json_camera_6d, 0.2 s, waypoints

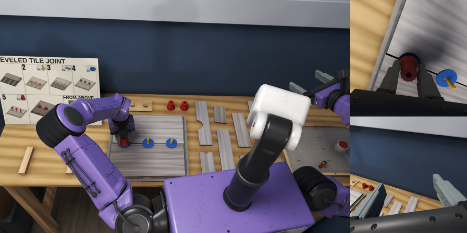R 447 -122 972, -35 -53 77, 90 -41 13, 94. L -213 93 1179, -5 63 78, 96 -17 21, 36. Base. Camera 1048, 6 -62 -78
{"right": {"position": [0.447, -0.122, 0.972], "rotation": [-0.246, -0.742, -0.623, 0.904, -0.408, 0.130], "gripper": 0.094}, "left": {"position": [-0.213, 0.093, 1.179], "rotation": [-0.265, -0.760, 0.593, 0.963, -0.175, 0.207], "gripper": 0.036}, "base": [0.000, 0.000, 0.000]}

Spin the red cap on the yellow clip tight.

{"right": {"position": [0.447, -0.122, 0.972], "rotation": [-0.246, -0.742, -0.623, 0.904, -0.408, 0.130], "gripper": 0.094}, "left": {"position": [-0.213, 0.092, 1.179], "rotation": [-0.812, -0.482, 0.329, 0.581, -0.617, 0.531], "gripper": 0.036}, "base": [0.000, 0.000, 0.000]}
